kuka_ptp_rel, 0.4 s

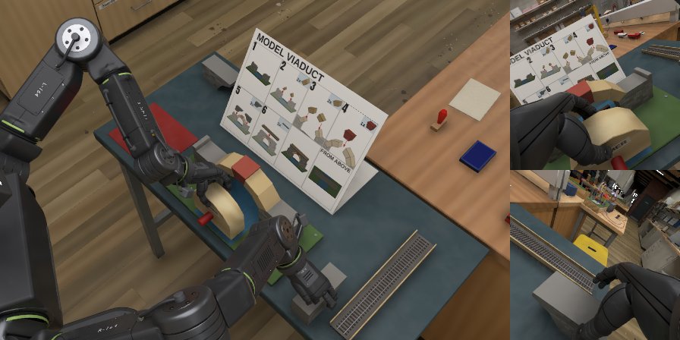R joints 115 16 -138 83 -96 70 -47, 626 -179 91, 15 7 -99, 42 -91 0, 72, tips 13 -3 105, 20 82 106, 5 81 105, -9 33 55, -18 33 50. L joints 121 35 -124 127 59 -67 128, 492 95 131, 10 -25 -96, -92 -39 0, 40, tips 13 -13 104, 20 -66 105, 5 -66 105, -8 -33 50, -18 -33 45. Torso joints 637. Base. Camera 359 -555 1177, 19 54 -82, 94 -34 -1

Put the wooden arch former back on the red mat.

R: GRIP(72.0)
L: PTP_REL {A1 -0.11, A2 0.06, A3 0.09, A4 -0.17, A5 0.02, A6 0.00, A7 -0.21}
L: GRIP(25.5)
L: SET_ring({ring_x 0.2, ring_y -0.8, ring_z -2.5})
L: SET_little({little_x -0.2, little_y -1.1, little_z -1.9})
